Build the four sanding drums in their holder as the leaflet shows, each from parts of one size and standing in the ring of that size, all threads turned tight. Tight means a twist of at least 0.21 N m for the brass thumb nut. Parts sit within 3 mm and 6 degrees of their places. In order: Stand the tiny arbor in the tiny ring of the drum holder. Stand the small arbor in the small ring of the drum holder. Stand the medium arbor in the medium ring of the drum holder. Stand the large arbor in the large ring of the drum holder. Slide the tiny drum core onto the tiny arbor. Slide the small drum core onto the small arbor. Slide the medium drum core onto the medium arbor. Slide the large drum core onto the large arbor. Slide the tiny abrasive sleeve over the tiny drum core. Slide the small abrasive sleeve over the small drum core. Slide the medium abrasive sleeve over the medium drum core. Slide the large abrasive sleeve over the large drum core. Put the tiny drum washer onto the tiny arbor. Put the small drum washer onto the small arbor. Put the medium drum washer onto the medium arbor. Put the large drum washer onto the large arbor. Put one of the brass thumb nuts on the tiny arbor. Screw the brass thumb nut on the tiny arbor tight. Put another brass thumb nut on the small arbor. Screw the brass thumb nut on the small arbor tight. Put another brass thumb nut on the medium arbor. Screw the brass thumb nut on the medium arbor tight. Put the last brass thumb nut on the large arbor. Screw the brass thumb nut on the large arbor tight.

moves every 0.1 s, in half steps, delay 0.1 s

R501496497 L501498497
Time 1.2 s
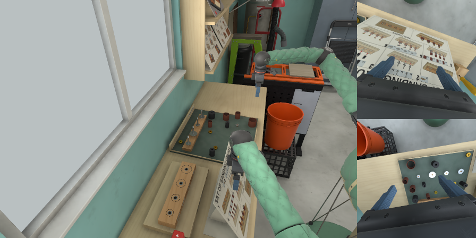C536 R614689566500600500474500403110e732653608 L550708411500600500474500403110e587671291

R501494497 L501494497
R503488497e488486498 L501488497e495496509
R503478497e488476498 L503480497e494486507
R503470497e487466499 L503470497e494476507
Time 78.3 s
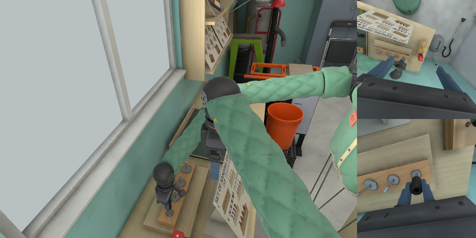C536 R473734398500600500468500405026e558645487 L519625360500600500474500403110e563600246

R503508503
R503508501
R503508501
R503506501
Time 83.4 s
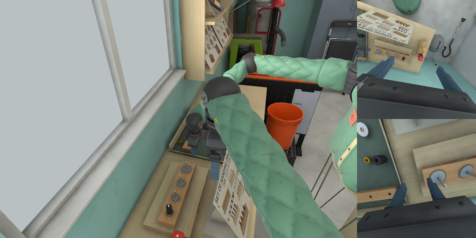C536 R510732481500600501469500405054e600636561 L519624360500600500474500403110e563601246

R573540568
R570542557e552514534
R565540548e542512526
R554532540
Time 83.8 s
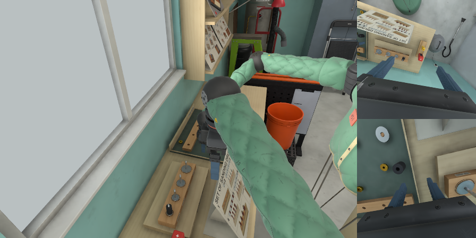C536 R525741495500600501469500405054e615639572 L519624360500600500474500403110e563601245

R546528535
R535518524
R524512516
hold
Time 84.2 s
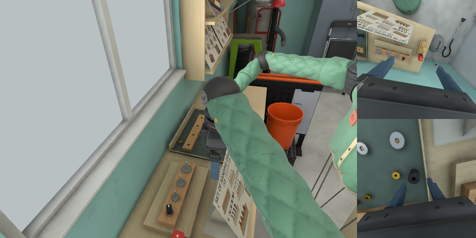C536 R535748503500600501469500405054e624640577 L519624360500600500474500403110e563601246

hold
hold
R503498501
hold
hold
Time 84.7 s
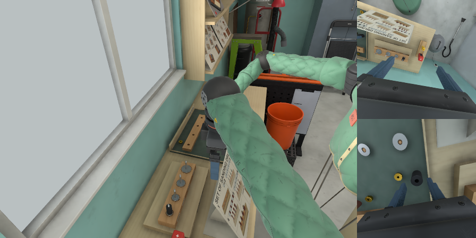C536 R536749504500600501469501405054e625641577 L519625360500600500474500403110e563601246

R503498501
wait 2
R502512499
R502526499
R502534499
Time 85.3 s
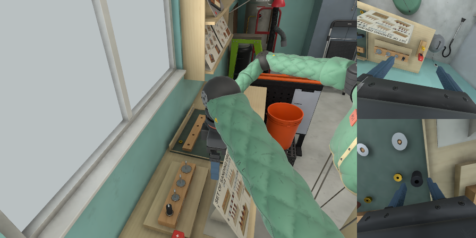C536 R536751504500600501469501405054e625641577 L519624360500600500474500403110e563601246

R502536499497500499500
R504532498
R502520499
R502508499
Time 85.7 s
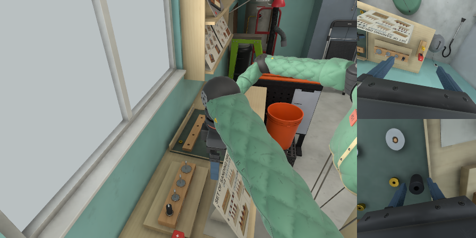C536 R536758503501600499469500405054e624645575 L519625360500600500474500403110e563601246

hold
hold
R503498501500502500472
hold
hold
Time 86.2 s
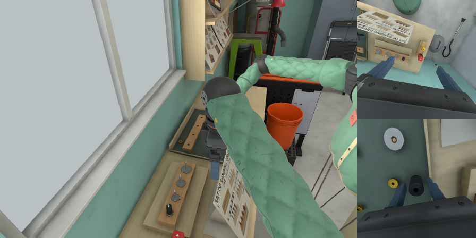C536 R536759503501600500468500405054e623646575 L519624360500600500474500403110e563601246

hold
hold
hold
R503490501
R502480499501500502490
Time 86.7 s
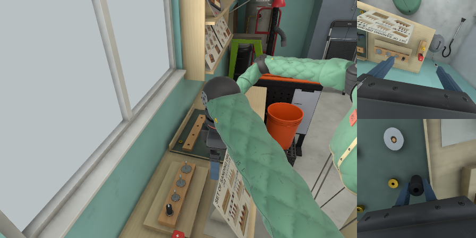C536 R536759503501600499468500405032e623646575 L519624360500600500474500403110e563601246

R495464493
R487448486e476478491
R471432473
R457418462
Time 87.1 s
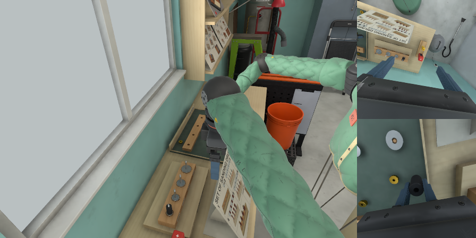C536 R534753502500600500468500405031e623643575 L519624360500600500474500403110e563601246

R452416455499500498500
R451418452
R448424446
R445432439
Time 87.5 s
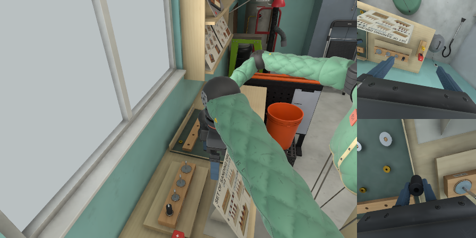C536 R524735493501600500468500405031e614636571 L519625360500600500474500403110e563601246

R445442428e423486442
R446454421e423490438
R446464416e422496431
R448474411
